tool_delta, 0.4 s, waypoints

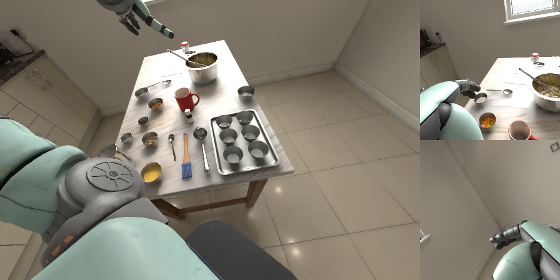R 192 13 257, -36 25 90, 93 8 35, 81, tips 13 -10 103, 18 89 104, 3 90 105. L -147 105 406, 34 85 41, 77 0 -64, 81, tips 12 31 90, 18 -110 90, 3 -110 92. Head 38 43. Camera 1270, -11 80 59, 99 14 0

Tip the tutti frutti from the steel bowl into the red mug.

R500500500 L500495507497501498500t501501499i500499499m500499499
